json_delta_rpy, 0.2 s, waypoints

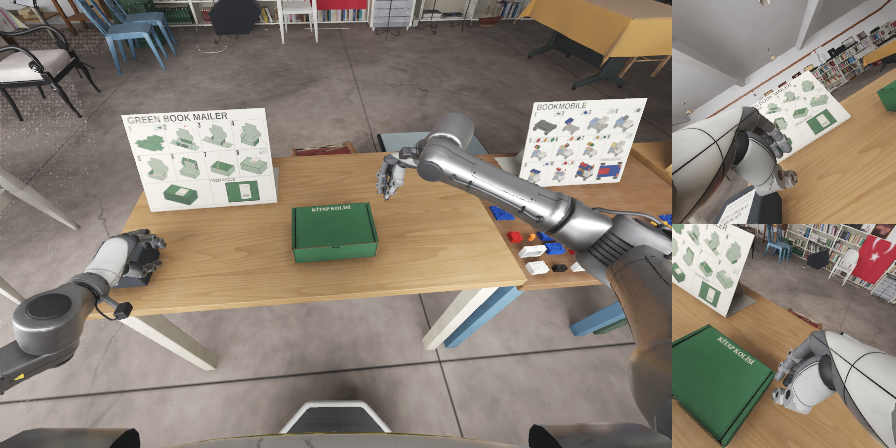R 666 -138 165, -20 23 -95, 95 30 -13, 10, tips 16 37 134, 25 64 135, 7 64 135, -11 65 132. L 493 431 128, 54 -9 -84, -84 -3 -54, 27, tips 15 -29 134, 25 -72 136, 6 -73 135, -11 -73 131. Base. Head 0 50. Camera 131 1 677, 64 -1 -77, -1 -100 0

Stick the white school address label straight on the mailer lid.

{"right": {"position": {"x": -0.5, "y": -0.4, "z": -0.2}, "thumb": {"thumb_x": -0.2, "thumb_y": -0.2, "thumb_z": 0.0}, "index": {"index_x": 0.2, "index_y": -0.1, "index_z": 0.2}, "middle": {"middle_x": 0.0, "middle_y": -0.4, "middle_z": -0.5}, "ring": {"ring_x": 0.0, "ring_y": 0.6, "ring_z": 0.0}}, "left": {"position": {"x": -27.9, "y": 33.7, "z": -6.1}, "rotation": {"roll": 1.3, "pitch": -5.0, "yaw": 1.4}, "thumb": {"thumb_x": 0.1, "thumb_y": 0.7, "thumb_z": -0.5}, "index": {"index_x": 0.0, "index_y": -0.5, "index_z": -0.6}, "middle": {"middle_x": 0.0, "middle_y": 0.2, "middle_z": 0.4}, "ring": {"ring_x": 0.0, "ring_y": 0.3, "ring_z": 0.2}}, "base": {"forward": -0.2, "left": 0.3, "turn_left": 0.0}, "head": {"pan": -0.1, "tilt": 0.0}}
